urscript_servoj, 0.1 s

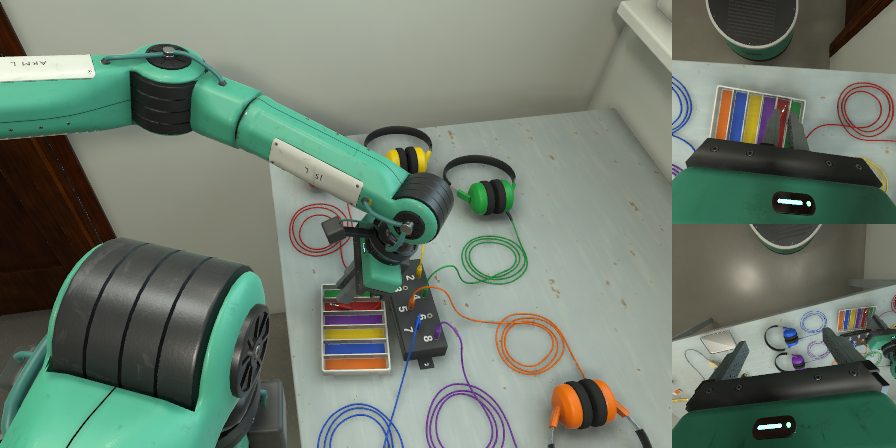R joints 107 33 -88 102 -74 97 -109, 547 -111 337, 0 0 -100, 0 100 0, 110. L joints 76 24 -86 57 -88 104 -149, 665 214 53, -43 3 -90, 6 100 1, 12. Torso joints 636. Camera 612 -236 764, 5 63 -77, 100 -8 0
servoj([1.8637, 0.5742, -1.5441, 1.7878, -1.2918, 1.6964, -1.9053]) # right
rq_move(0) # right
servoj([1.3182, 0.4119, -1.4963, 0.9873, -1.5323, 1.8071, -2.6068]) # left
rq_move(226) # left
set_torso([0.636])

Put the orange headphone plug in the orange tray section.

servoj([1.3585, 0.5123, -1.4698, 1.1995, -1.5706, 1.7328, -2.4873]) # left
rq_move(212) # left
